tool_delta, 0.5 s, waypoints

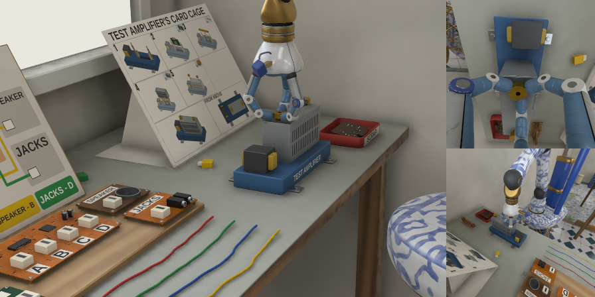R 94 392 1336, 0 100 0, -57 0 82, 19, tips 0 -21 132, 14 7 132, -13 9 132. Camera 503, -1 32 95, 100 2 0

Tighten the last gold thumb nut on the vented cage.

R494498499500500639484t500507496i489496494m508493495
